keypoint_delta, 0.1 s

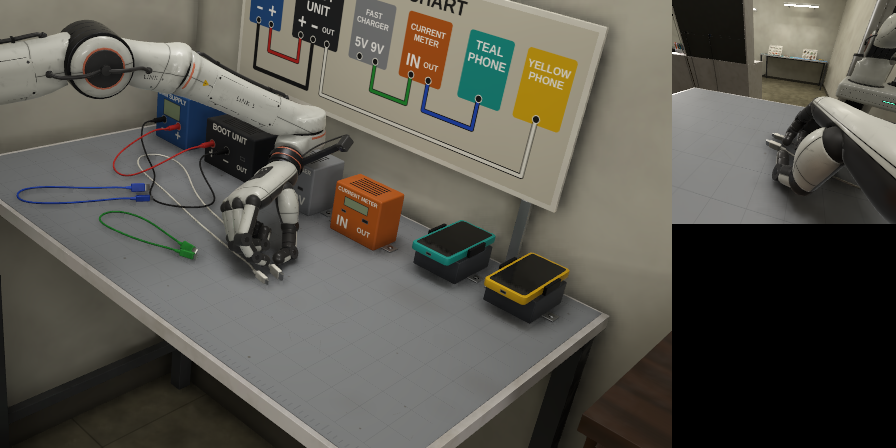R -17 670 1174, 22 83 -52, -70 -23 -67, 1, tips 25 52 154, 25 85 156, 9 62 106, -14 57 94, -30 55 84. Base. Camera 674, 6 44 90, 99 -14 0

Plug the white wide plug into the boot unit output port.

R501503498491498492497499499t499501501i499498500m500500500r500500500l501500500
